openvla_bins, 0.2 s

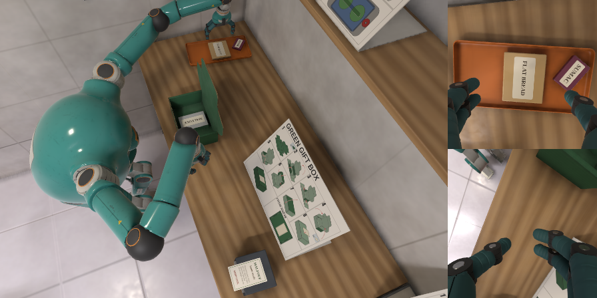R -95 61 1066, 5 38 92, 64 -72 26, 29, tips 0 -23 145, 12 22 146, -12 23 147. L -21 -574 1449, -10 31 95, 97 -18 16, 112, tips 0 65 145, 12 -64 147, -12 -64 147. Base. Camera 1979, 3 -47 -88

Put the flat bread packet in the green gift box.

128 128 128 128 128 128 58 128 128 128 128 128 128 128 128 128 128 148 157 128 129 129 226 128 128 128 128 128 128 128 128 128 128 128 128
